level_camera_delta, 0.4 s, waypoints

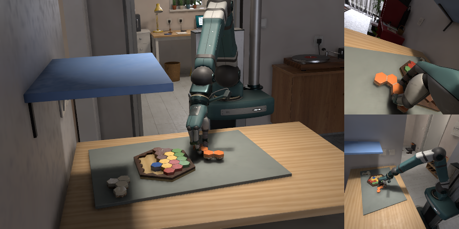R 75 489 1124, 15 98 -9, -53 0 -85, 15, tips 15 24 124, 15 63 125, 7 44 65. Base. Camera 531, -1 31 95, 100 4 0

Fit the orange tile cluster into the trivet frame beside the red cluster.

R436472471499512499485t502523493i503479492m500500498 B500500500
